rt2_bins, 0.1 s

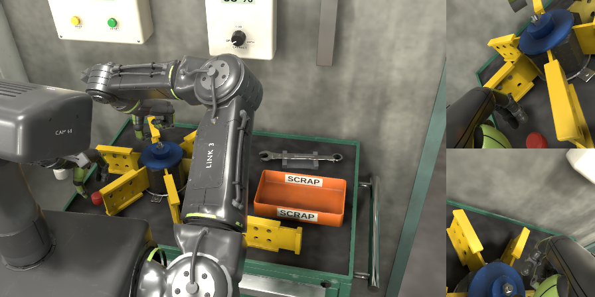R 524 8 1110, 1 0 -100, 84 -54 1, 14, tips 17 26 106, 17 68 108, 6 44 74, -10 40 66, -21 39 59. L 432 150 1016, 1 0 -100, -97 24 -1, 42, tips 15 -18 124, 24 -76 125, 6 -75 125, -10 -40 66, -22 -39 59. Base. Camera -324 -349 1762, 77 18 -62, 18 -98 -6

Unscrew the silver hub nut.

0 128 127 128 128 128 128 216 128 128 128 128 128 128 128 128 128 128 128 128 128 128 128 129 128 128 128 128 128 143 128 128 128 128 128 128 128 128 128 128 128 128 128 128 128 128 128 128
